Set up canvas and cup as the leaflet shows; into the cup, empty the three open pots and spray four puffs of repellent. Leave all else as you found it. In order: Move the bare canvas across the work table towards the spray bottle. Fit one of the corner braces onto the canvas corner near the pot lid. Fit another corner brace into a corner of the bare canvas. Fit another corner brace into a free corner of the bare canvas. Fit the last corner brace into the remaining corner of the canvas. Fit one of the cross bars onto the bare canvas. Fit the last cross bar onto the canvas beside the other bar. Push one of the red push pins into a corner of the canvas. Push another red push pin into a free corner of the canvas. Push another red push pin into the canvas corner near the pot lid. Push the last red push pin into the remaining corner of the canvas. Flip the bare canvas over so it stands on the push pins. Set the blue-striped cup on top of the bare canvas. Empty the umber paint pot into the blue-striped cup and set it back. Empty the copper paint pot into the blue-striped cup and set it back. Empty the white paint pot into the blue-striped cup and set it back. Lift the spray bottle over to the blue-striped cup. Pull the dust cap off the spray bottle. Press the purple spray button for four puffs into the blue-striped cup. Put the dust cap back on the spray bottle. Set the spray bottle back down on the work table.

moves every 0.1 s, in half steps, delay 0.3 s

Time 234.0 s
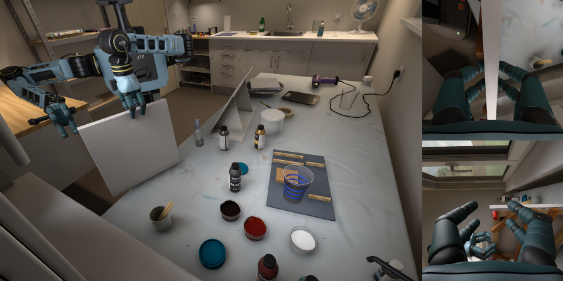C535 R377575393565500424500600501048t518468631i519532631m481533631r481468631e279558477 L430575409501600501562500421013t518514630i519485630m481485630r481514630e469536472

L515498524494486494500
L526500536490476490500
L535498547487468487500
L538496556486464486500
L537496558486462486500
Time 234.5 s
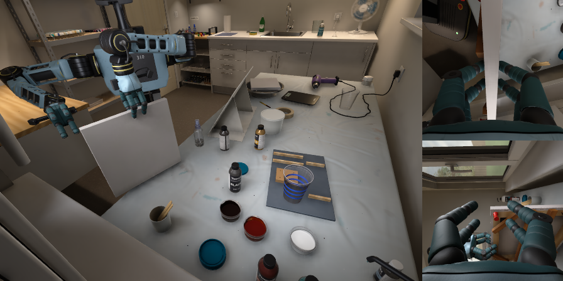C535 R377575393565500424500600501048t518468631i519532631m481533631r481468631e279559477 L432575411504600498566496425013t518514630i519485630m481485630r481514630e474536474

L535498556485464484500
L528504548483466483500
L517510537480476477500
L504520527479488470500e494480506
L496528518478496463500
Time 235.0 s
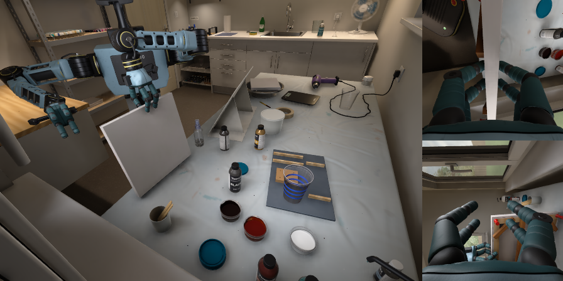C535 R377575393565500424500600500048t518468631i519532631m481533631r481468631e279559478 L438575421515598491581482444013t518514630i519485630m481485630r481514630e484534478

L489534514478500460500
L489540511476500462500
L489544511476500462500
L489552511476500462500e446492482
L489556511476500462500e435486482
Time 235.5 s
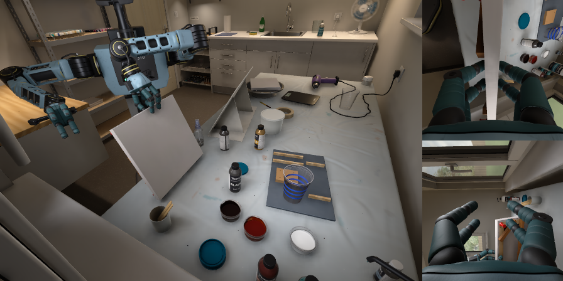C535 R377575393565500424500600501048t518468631i519532631m481533631r481468631e279559478 L439581425538590478578456454013t518514630i519485630m481485630r481514630e484531479

L490556510479500464500e432490482
L491550508481500469500
L494540506485500476500
L497528506489500483500
L499514504493500490500
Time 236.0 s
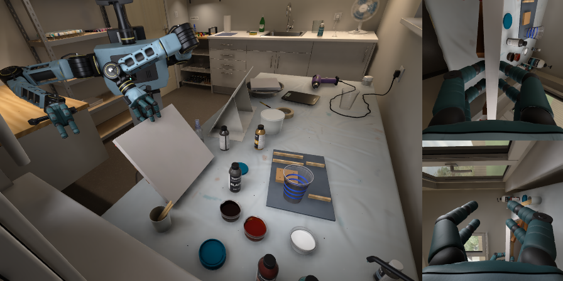C535 R377575393565500424500600501048t518468631i519532631m481533631r481468631e279559477 L438592426559573465563431463013t518514630i519485630m481485630r481514630e473529476

hold
hold
hold
Lt500466478m500549453
hold
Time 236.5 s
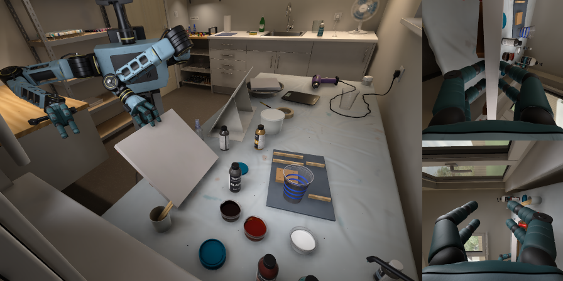C535 R377575393565500424500600501048t518468631i519532631m481533631r481468631e279558477 L437597426566565462556424467013t518514630i519485630m481485630r481514630e466531473

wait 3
L500502503t500481491i500531482m500531482r500470482
L500510503t500499500i500499500m500500501r500499500
L500520503t500502500i500498500m500498500r500502500
L501530501t500504500i500496500m500496500r500504500
L503540500t500511500i500491500m500491499r500511500
L504548501t500523500i500477500m500478499r500523500
L504556501t500519500i500475499m500476498r500520500
L504562501i500477498m500478498r500514500
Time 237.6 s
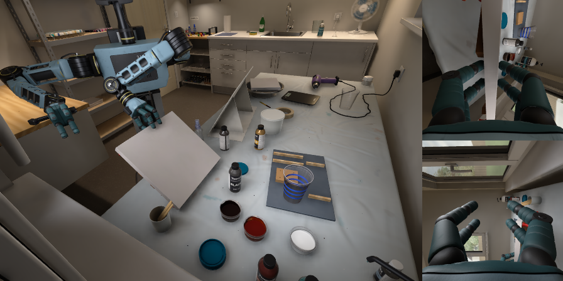C535 R377575393565500424500600501048t518468631i519532631m481533631r481468631e279558477 L437601426566564461556423468024t518519630i519479631m481479631r481518631e465533472

L504568501i500485498m500486498
L506570500m500493499r500502500
L506572500i500498499m500499500
L506570500i500502500m500504501e485536493
L506568500t501500501i500506501m500507502
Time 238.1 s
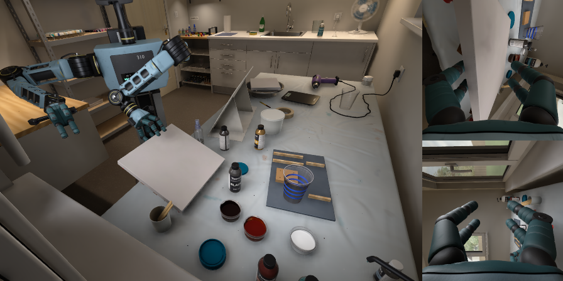C535 R377575393565500424500600501048t518468631i519532631m481533631r481468631e279558477 L437613426566564461555423468070t518538630i519451629m481451629r481538631e464539471

L506564500i500507502m500509502
L506558500i500508502m500511502e496546496
L507552499i500508501m500511501e501554496
L506544500i500507501m500510501e506548500
L507536499m500509500
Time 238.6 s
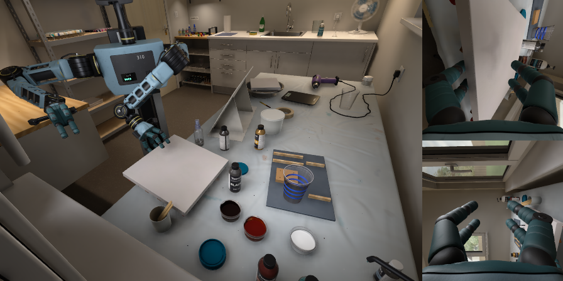C535 R377575393565500424500600501048t518468631i519532631m481533631r481468631e279558477 L439628425566564461555423468068t519538631i519454630m481454630r481538631e461547469

L503526500
L501520501i500501500m500506500e504526501
L491512508e497526500
L481508515e496524501
L470500521e486518500
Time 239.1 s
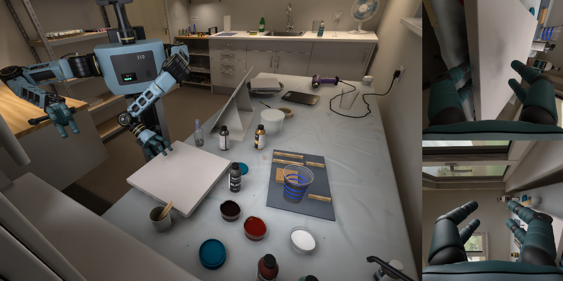C535 R377575393565500424500600501048t518468631i519532631m481533631r481468631e279558477 L439636424566564461555423468060t519538631i519462631m481462631r481538631e461556469

L464494524m500502500e483512500
L473494518m500498500
Lm500497500
Lm500496500
hold
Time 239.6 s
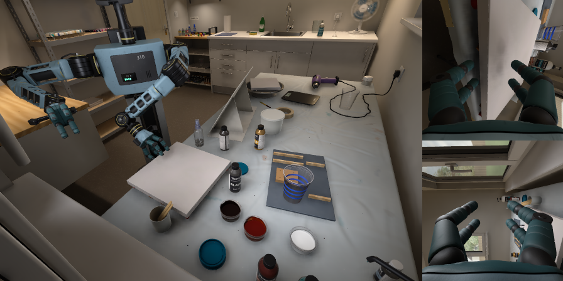C535 R377575393565500424500600501048t518468631i519532631m481533631r481468631e279559477 L435637427566564461555423468060t519538631i519462631m481466631r481538631e460560469

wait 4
L501500501
hold
hold
hold
R498498510501494504500 L496478504
R494498520504488510500 L491452508
R487496532505478517500 L484418513
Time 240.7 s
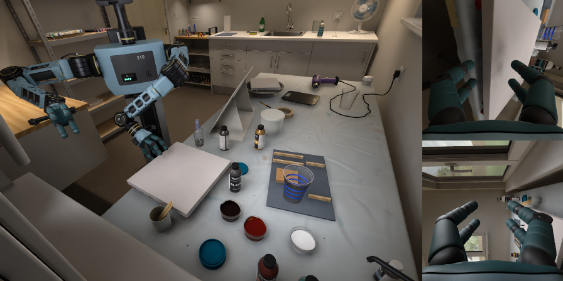C535 R377575393565500424500600501048t518468631i519532631m481533631r481468631e279559477 L433637428566564461556423468060t519538631i519462631m481462631r481538631e459561469

R482496545508470523500 L480400514501500504500
R481494552508466526500 L484414513510500516500
R481494555508464528500 L491440508517500528500
R482494556508462528500 L500468503522500537500
R481494558510462530500 L504484501524500541500
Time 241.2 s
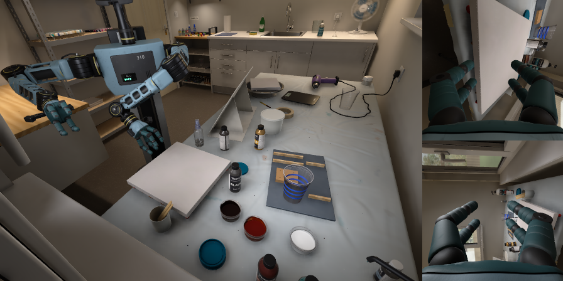C535 R375575398573510432490599504048t518468631i519532631m481533631r481468631e278558484 L431624430565565461557424467060t519538631i519462631m481462631r481538631e460555469

R478494561511462528500 L504492499525500543500
R475496563511464528500 L503496500524500544500
R475496566511464528500e505468528 L504496499524500544500
R475498566510464530500e505468526 L506496500524500544500
R477498565510462530500 L506498500525500543500
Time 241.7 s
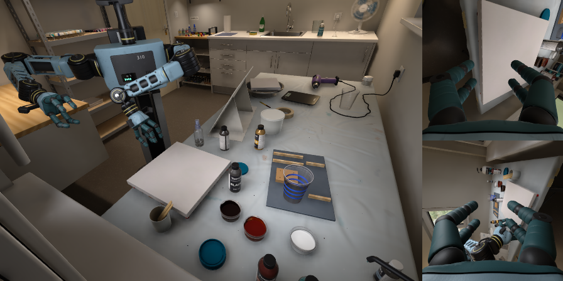C535 R370575412585532457467594505048t518468631i519532631m481532631r481468631e277545495 L430619430542587475575451456060t519538631i519462631m481462631r481538631e475551471

R477498565510462530500 L506498500525500543500
R477496565511462528500 L506498500522500540500
R475496566511464528500 L506498500519500534500
R475498566511464528500 L504498501514500526500
R477498565510464527500 L503498500510500519500e513508507
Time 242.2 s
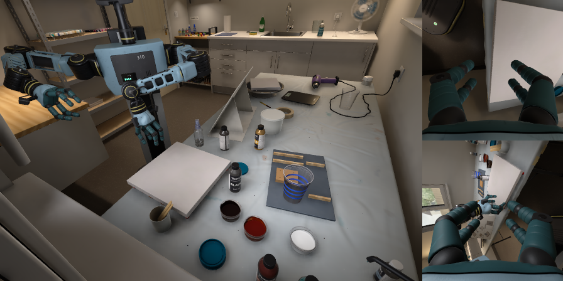C535 R366575424584550479450586501048t518468631i519532631m481532631r481468631e278540500 L430619430516598491585481450060t519538631i519462631m481462631r481538631e485554475

R478498558508466526500 L500500503506500511500
R482498551508470523500 L501500501
R487498541507476518500
R490498530505484514500
R496498518503490509500
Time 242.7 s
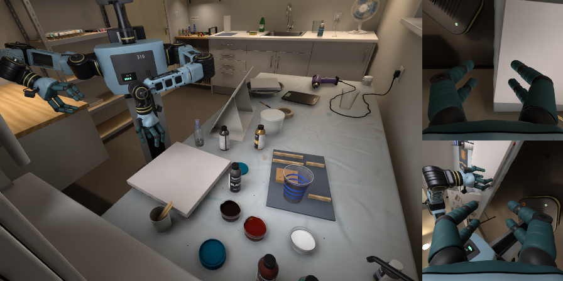C535 R360575439574567505434574491048t518468631i519532631m481532631r481468631e278537501 L430619430500600500586500449060t519538631i519462631m481462631r481538631e490557477

R498500510
hold
hold
hold
hold
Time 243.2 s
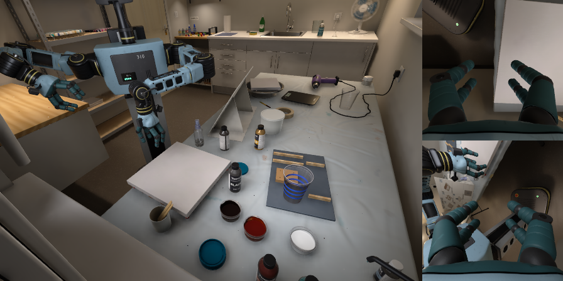C535 R359575442569571512430570488048t518468631i519532631m481532631r481468631e278537500 L430619430500600500586500449060t519538631i519462631m481462631r481538631e490557477

hold
R501494501 L500494503
R501480501e500490497 L500480503e499480499
R500464503e500476497 L501464501e499466499
R501452504e499460499 L501452501e500452500
R501452504e499450499 L501452504e500452500
R503464503e499460499 L501466504e497462500
hold
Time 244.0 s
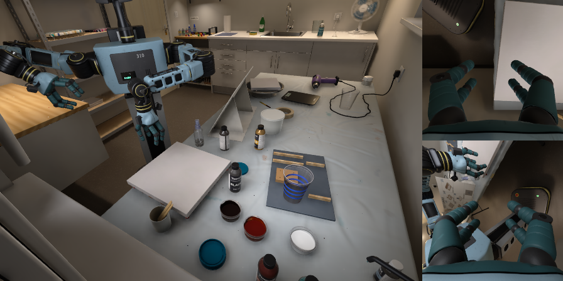C535 R359571442569571512430570488048t518468631i519532631m481532631r481468631e278536500 L430615430500600500586500449060t519538631i519462631m481462631r481538631e490555477

L501494501
hold
R500498503
hold
hold
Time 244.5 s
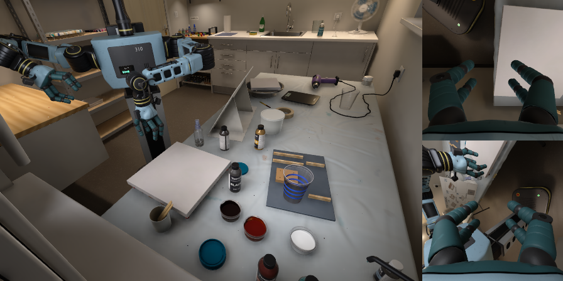C535 R359566442569571512430570488048t518468631i519532631m481532631r481468631e278529500 L430610430500600500586500449060t519538631i519462631m481462631r481538631e490548477

B503501499
B510505495
B521509489
B533514482
B543518477
B551522474
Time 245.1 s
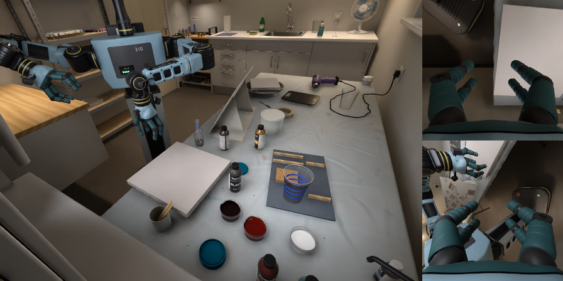C535 R359566442570571512430570488048t518468631i519532631m481532631r481468631e279529499 L430610429500600499586499449060t519538631i519462631m481462631r481538631e491548476

B556524471
B559525469
B559524469
B556523470
B552522473
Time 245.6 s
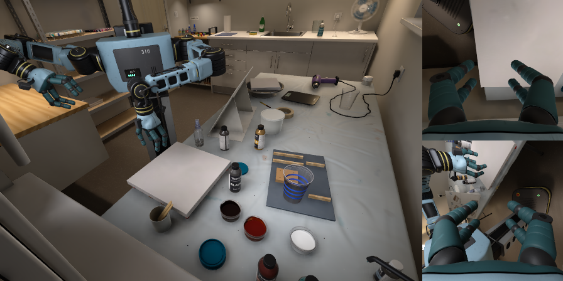C535 R368566427570571506429570494048t518468631i519532631m481532631r481468631e293529490 L438610408500600500582500442060t519538631i519462631m481462631r481538631e502548450

B545519476
B536515481
B526511486
B514507492
hold
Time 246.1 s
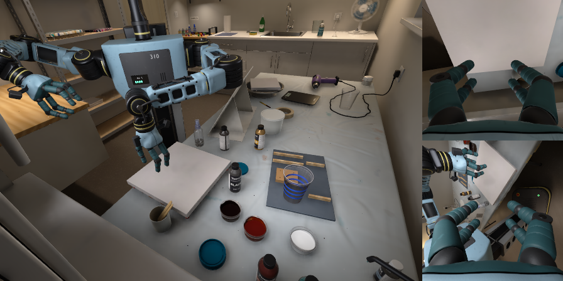C535 R377566407570571499429570501048t518468631i519532631m481532631r481468631e309529479 L445610381500600500575500434060t519538631i519462631m481462631r481538631e512548417

hold
hold
hold
hold
hold
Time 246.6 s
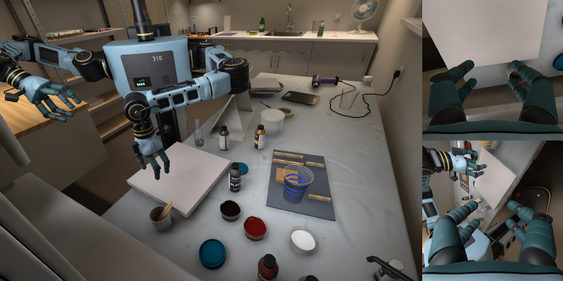C535 R379566402570571497429570503048t518468631i519532631m481532631r481468631e313529476 L446610375500600499573500432060t519538631i519462631m481462631r481538631e515548408

hold
hold
hold
hold
hold
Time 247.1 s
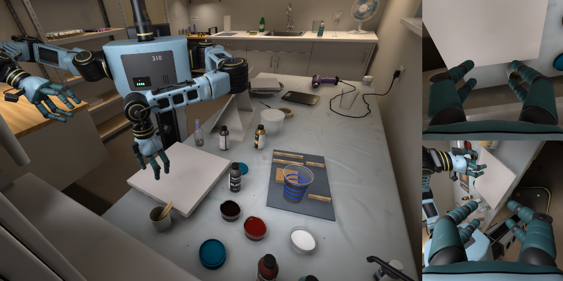C535 R379566402570571497429570503048t518468631i519532631m481532631r481468631e312529475 L446610375500600500573500432060t519538631i519462631m481462631r481538631e514548408

L523492497500498500500t500512500i500488500m500488500r500512500
L545484492t500519500i500481500m500481500r500519500
L581474483500494500500r500518500
L606466477500492500500
L625462473500492500500
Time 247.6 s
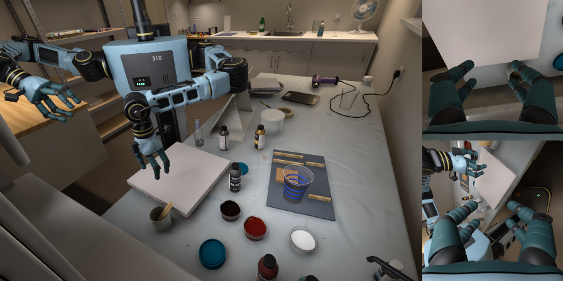C535 R379566402570571497429570503048t518468631i519532631m481532631r481468631e312529475 L446610375500600500574500432063t519540632i519460631m481460632r481539631e515548408

L630462473500492500500e574480542
L633468476500492500500e573482546
L633476479501492499500
L636486482
L637498483499494499500
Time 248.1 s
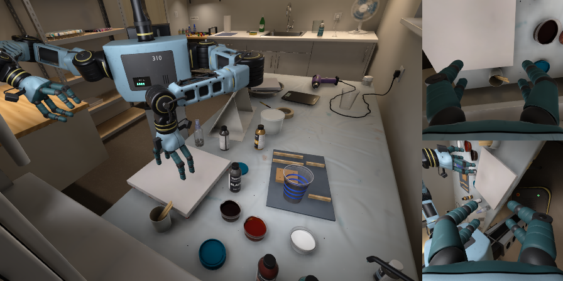C535 R379566402570571497429570503048t518468631i519532631m481532631r481468631e313529475 L467603370500600499577500436097t519557632i519443631m481443632r481557631e529545415

L637506486499496499500
L639510488499496499500
L639510490501496499500e538500544
L637512492501496499500
L639512496501494499500
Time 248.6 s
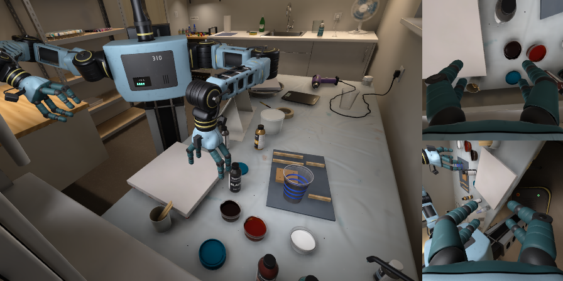C535 R379566402570571497429570503048t518468631i519532631m481532631r481468631e313529475 L494601365499600500579500439098t519557631i519443631m481443632r481557631e543545425

L639512502499494499500
L637512509499492499500
L637514514499492499500
L636514519499490499500
L634512520500490497500e519498531
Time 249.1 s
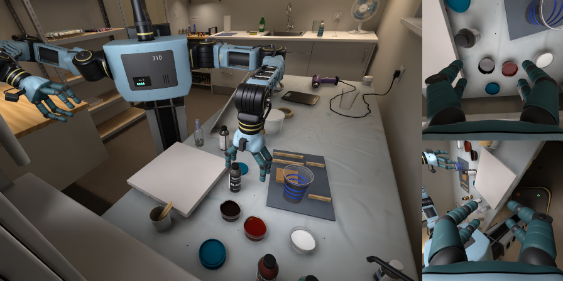C535 R379566402570571497429570503048t518468631i519532631m481532631r481468631e313529475 L526604363499600500582501442098t519557631i519443631m481443632r481557631e552546436

L623510520500492497500
L607508515500494497500
L582506512499494499500
L559506509
L534502506
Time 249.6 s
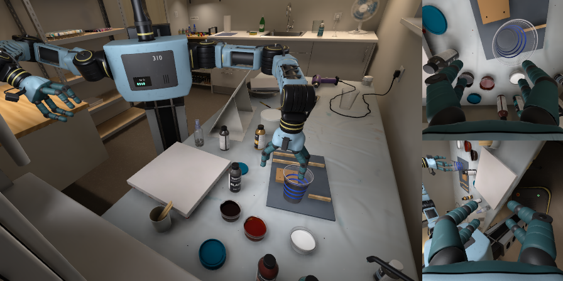C535 R379566402570571497429570503048t518468631i519532631m481532631r481468631e313529475 L551607366500600500585500447098t519557631i519443631m481443632r481557631e555546442

L516500504
hold
hold
hold
hold
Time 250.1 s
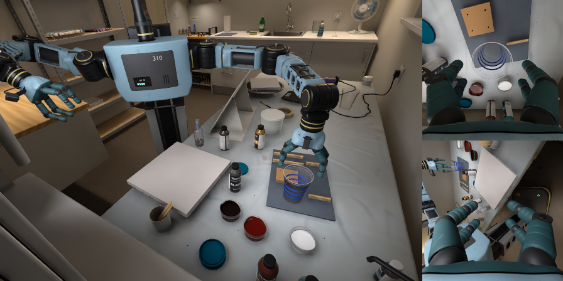C535 R379566402570571497429570503048t518468631i519532631m481532631r481468631e313529475 L563608367500600500586500449098t519557631i519443631m481443632r481557631e556547443

hold
L497500503
hold
hold
L499498501
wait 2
L500514503
L499532504
L499546504
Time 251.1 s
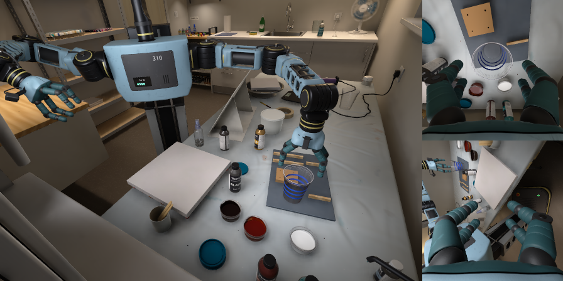C535 R379566402570571497429570503048t518468631i519532631m481532631r481468631e312529475 L563608367500600500586500449098t519557631i519443631m481443632r481557631e556547444

L500550503
L500548503
L500542503500500500500
L500536503
L499530501
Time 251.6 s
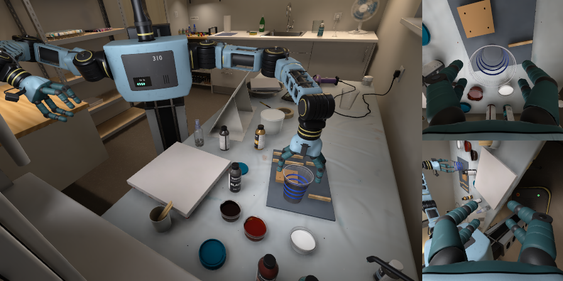C535 R379566402570571497429570503048t518468631i519532631m481532631r481468631e312529475 L563615367500600500586500449098t519557631i519443631m481443632r481557631e556549443

L499522501
L499516501
hold
hold
hold
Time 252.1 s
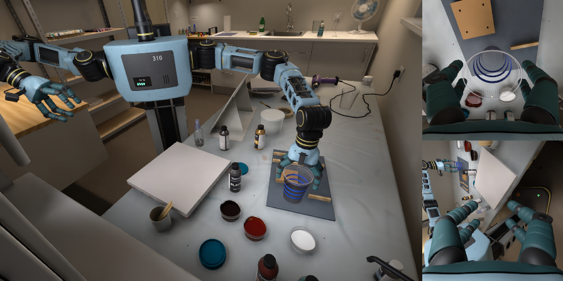C535 R379566402570571497429570503048t518468631i519532631m481532631r481468631e313529475 L563622367500600500586500449098t519557631i519443631m481443632r481557631e555552442

hold
Lt500496500i500504500m500504500r500495500
hold
Li500504500r500495500
Lt500496500i500504500m500504500r500495500
Li500504500r500495500
Lt500496500i500504500m500504500r500495500
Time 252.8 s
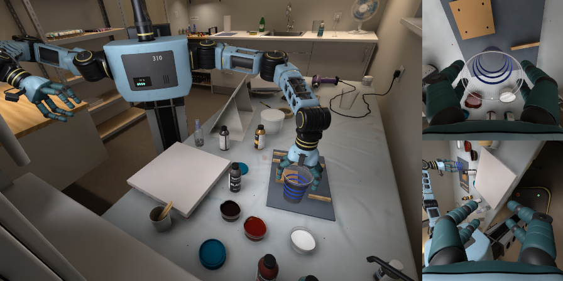C535 R379566402570571497429570503048t518468631i519532631m481532631r481468631e313529475 L563623367500600500586500449091t519553632i519446631m481446632r481553631e555552442

Lt500496500i500504500m500504500r500495500
Lt500496500i500504500r500495500
Lt500496500i500504500m500504500r500495500
Lt500496500i500505500m500504500r500495500
Lt500496500i500505500r500495500
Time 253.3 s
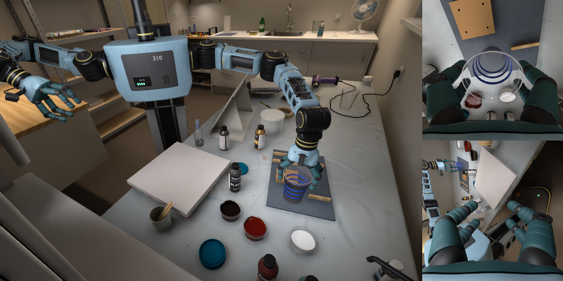C535 R379566402570571497429570503048t518468631i519532631m481532631r481468631e313529475 L563623367500600500586500449081t519548631i519451631m481451631r481547631e555552442

Lt500496500i500499500m500504500r500499500
Lt500501500i500499500m500504500
Lt500499500i500503500m500501500r500497500
Lt500496500i500510500m500506500r500492500
Li500509500
Li500507500
hold
Lr500493500
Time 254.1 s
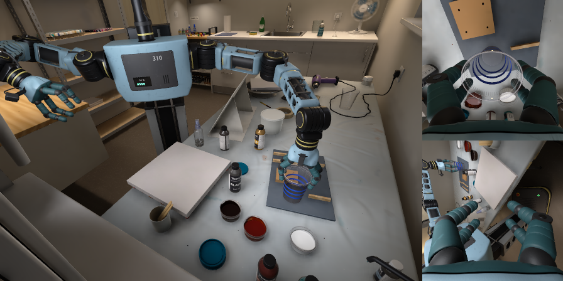C535 R379566402570571497429570503048t518468631i519532631m481532631r481468631e313529475 L563623367500600500586500449072t519543631i519455631m481456631r481542631e555552442

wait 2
L500478503
L497454503
L490420504
L476398504500504500500e508462511
L452392508500510500500
L428398512500516500500
L409408516501518501500
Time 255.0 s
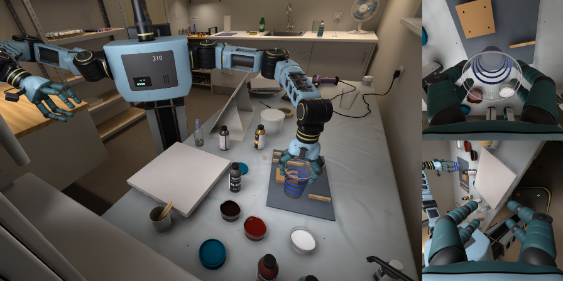C535 R379566402570571497429570503048t518468631i519532631m481532631r481468631e313529475 L562613368500600500586500449071t519543631i519456631m481456631r481541631e556549444

L399414517501520501500
L395418519501520501500
L392422518501522501500
L388432523501524501500
L382444528501526501500
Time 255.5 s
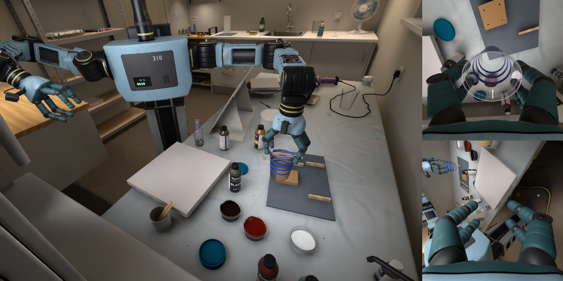C535 R379566402570571497429570503048t518468631i519532631m481532631r481468631e312529475 L546595370500600499580499440071t519543631i519456631m481456631r481541631e557544446

L379462534501530501500e489482480
L375476538501532501500e489484480
L374488542501534501500e485486473
L374492545501534501500
L374496545501534501500
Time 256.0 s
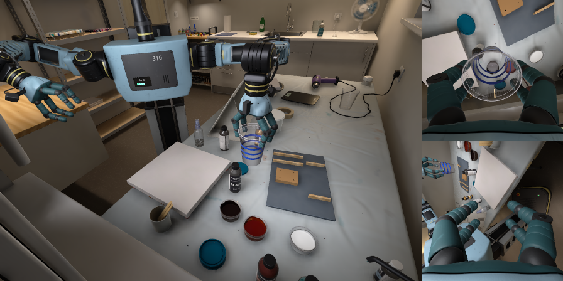C535 R379566402570571497429570503048t518468631i519532631m481532631r481468631e312529475 L523583375500600499568499427071t519543631i519456631m481456631r481541631e556540444

L374500545501532501500
L375510547501532501500
L376520548501532501500e464496449
L382538548501528501500e460500447
L388554548501522501500
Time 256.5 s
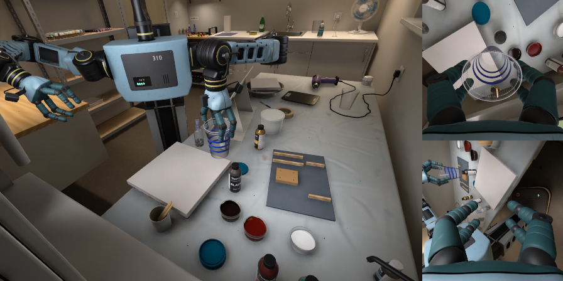C535 R379566402570571497429570503048t518468631i519532631m481532631r481468631e312529475 L497582384501600499549499413071t519543631i519456631m481456631r481541631e552538438

L396570548500518503500
L403578547500516503500
L415576544500516503500
L426566539500514503500
L443552530500510503500
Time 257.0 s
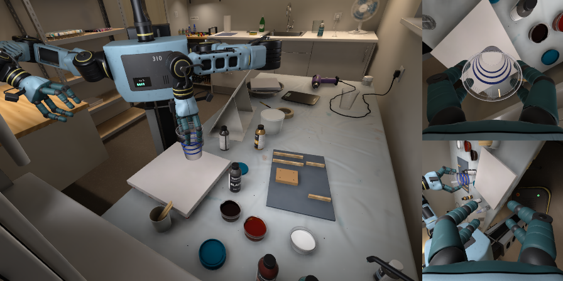C535 R379566402570571497429570503048t518468631i519532631m481532631r481468631e312529475 L472593394501600499532499405071t519543631i519456631m481456631r481541631e542540425

L460536522501508501500
L477520514
L490510507
hold
hold
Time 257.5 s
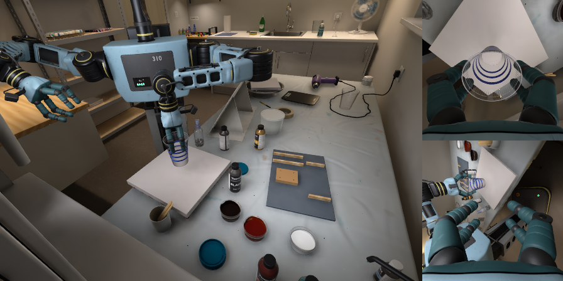C535 R379566402570571497429570503048t518468631i519532631m481532631r481468631e312529475 L461603400501600500526500403071t519543631i519456631m481456631r481541631e535544419

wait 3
L503498503
hold
hold
L511528500
L516554499
L516562499
L510546499e507514504
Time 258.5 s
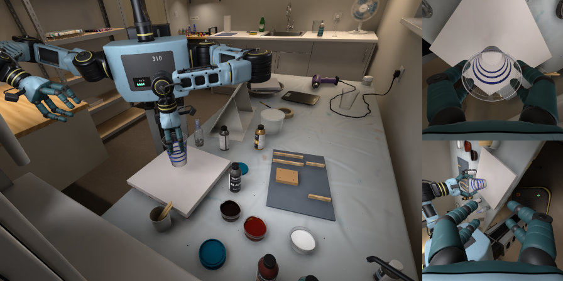C535 R379566402570571497429570503048t518468631i519532631m481532631r481468631e312529475 L460604400500600500525500403071t519543631i519456631m481456631r481541631e534545418

L506526500
L501514501
hold
hold
hold
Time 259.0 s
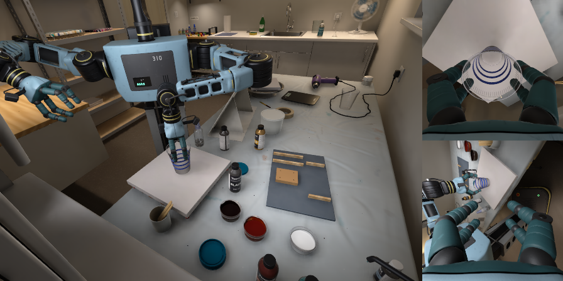C535 R379566402570571497429570503048t518468631i519532631m481532631r481468631e312529475 L462613399500600500525500403071t519543631i519456631m481456631r481541631e536548419

Lt500499500i500503500m500502500r500497500
Lt500501500i500499500m500499500r500501500
Lt500502500i500498500m500498500r500502500
Lt500504500i500496500m500496500r500504500
Lt500511500i500490500m500490500r500513500
Lt500512500i500488500m500489500r500513500
Li500492500
hold
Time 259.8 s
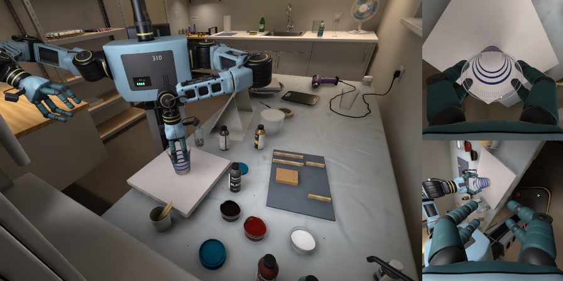C535 R379566402570571497429570503048t518468631i519532631m481532631r481468631e312529475 L462614399500600500525500403076t519545631i519453631m481454631r481544631e535549419

hold
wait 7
L503488503
L503468503
L504442499499498501500
L511420492499494501500
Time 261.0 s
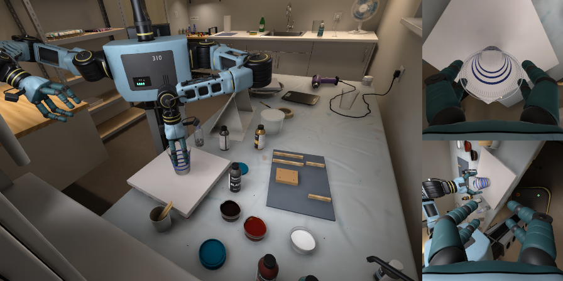C535 R379566402570571497429570503048t518468631i519532631m481532631r481468631e312529475 L462614399500600500525500403096t519556631i519444631m481444631r481556631e535549419

L523418478496484501500
L536436468493472501500
L544458457489462503500
L552474450487456504500
L553482445487454504500
